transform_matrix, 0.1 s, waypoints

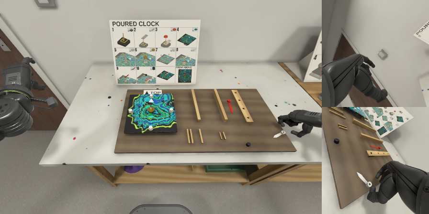R 401 -478 37, 0 0 -100, 84 55 0, 13, tips 14 21 91, 14 57 92, 5 36 62, -8 34 55, -18 33 50. L 506 405 216, 77 28 -57, -54 -19 -82, 45, tips 13 0 102, 13 -79 103, 5 -37 62, -8 -34 55, -18 -33 51. Base. Head 0 50. Camera 129 0 497, 64 0 -77, 0 -100 0
right matrix: -0.545 0.838 0.002 0.401 0.838 0.545 -0.002 -0.478 -0.003 0.000 -1.000 0.037; gripper: 0.013; thumb: 0.014 0.021 0.091; index: 0.014 0.057 0.092; middle: 0.005 0.036 0.062; ring: -0.008 0.034 0.055; little: -0.018 0.033 0.050
left matrix: 0.337 -0.538 0.772 0.506 -0.941 -0.194 0.276 0.405 0.002 -0.820 -0.572 0.216; gripper: 0.045; thumb: 0.013 0.000 0.102; index: 0.013 -0.079 0.103; middle: 0.005 -0.037 0.062; ring: -0.008 -0.034 0.055; little: -0.018 -0.033 0.051
base: 0.000 0.000 0.000
head: -0.001 0.873

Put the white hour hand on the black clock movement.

right matrix: -0.546 0.838 0.003 0.401 0.838 0.546 -0.002 -0.477 -0.003 0.001 -1.000 0.032; gripper: 0.012; middle: 0.005 0.036 0.063
left matrix: 0.338 -0.543 0.769 0.506 -0.941 -0.196 0.275 0.405 0.001 -0.817 -0.577 0.216; thumb: 0.013 -0.001 0.102; index: 0.014 -0.078 0.103; middle: 0.005 -0.036 0.063; ring: -0.008 -0.034 0.056; little: -0.018 -0.033 0.050
base: -0.001 0.001 0.000
head: 0.007 0.857
